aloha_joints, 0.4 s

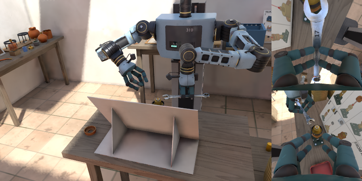R joints 34 60 -26 119 -81 72 -123, 454 -143 997, 19 72 -67, 97 -26 0, 30, tips 19 -23 131, 19 23 131, -19 23 131, -19 -23 131. L joints 76 30 -74 106 -99 101 -91, 432 68 933, 0 -1 -100, -96 -26 0, 8, tips 19 12 109, 19 -12 109, -19 -12 109, -19 11 108. Torso joints 659. Base. Camera 1336 197 1503, -80 -34 -50, -34 94 -9
[1.335, 0.520, -1.290, 1.844, -1.726, 1.769, -1.596, 0.07, 0.019, 0.012, 0.109, 0.019, -0.012, 0.109, -0.019, -0.012, 0.109, -0.019, 0.011, 0.108, 0.602, 1.040, -0.447, 2.076, -1.418, 1.248, -2.144, 0.26, 0.019, -0.023, 0.131, 0.019, 0.023, 0.131, -0.019, 0.023, 0.131, -0.019, -0.023, 0.131, 0.659, 0.000, 0.000, 0.000]

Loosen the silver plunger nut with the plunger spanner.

[1.336, 0.487, -1.300, 1.811, -1.738, 1.758, -1.597, 0.00, 0.019, 0.005, 0.104, 0.019, -0.001, 0.101, -0.019, -0.002, 0.102, -0.019, 0.001, 0.101, 0.601, 1.040, -0.446, 2.077, -1.417, 1.248, -2.144, 0.27, 0.019, -0.023, 0.131, 0.019, 0.023, 0.131, -0.019, 0.023, 0.131, -0.019, -0.023, 0.131, 0.659, 0.000, 0.000, 0.000]
